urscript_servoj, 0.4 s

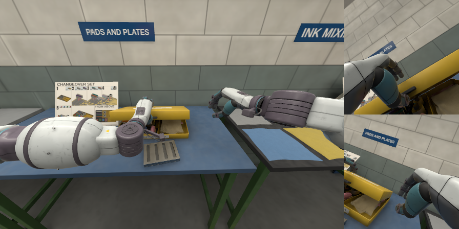R joints 137 72 -98 131 32 -40 82, 731 -191 1064, 51 34 -79, 81 12 58, 25, tips 21 35 153, 30 81 154, 6 81 155. L joints 122 50 -98 128 -10 -81 97, 792 117 1018, 81 2 -58, -58 -2 -81, 57, tips 22 -19 153, 30 -97 155, 6 -97 155. Torso joints 324. Base. Camera 257 0 1300, 88 0 -48, 0 -100 0
servoj([2.3889, 1.2619, -1.7185, 2.2830, 0.5542, -0.7052, 1.4238]) # right
rq_move(201) # right
set_thumb([0.021, 0.035, 0.153]) # right
set_index([0.030, 0.081, 0.154]) # right
set_middle([0.006, 0.081, 0.155]) # right
servoj([2.1278, 0.8737, -1.7159, 2.2419, -0.1752, -1.4064, 1.7004]) # left
rq_move(132) # left
set_thumb([0.022, -0.019, 0.153]) # left
set_index([0.030, -0.097, 0.155]) # left
set_middle([0.006, -0.097, 0.155]) # left
set_torso([0.324])
set_base([0.000, 0.000, 0.0000])

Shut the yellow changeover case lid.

servoj([2.3881, 1.2621, -1.7188, 2.2829, 0.5531, -0.7048, 1.4244]) # right
set_thumb([0.021, 0.035, 0.154]) # right
set_index([0.030, 0.081, 0.155]) # right
servoj([2.0742, 0.8724, -1.7389, 2.2478, -0.2296, -1.4219, 1.7239]) # left
rq_move(135) # left
set_thumb([0.021, -0.020, 0.153]) # left
set_base([0.000, 0.000, -0.0001])
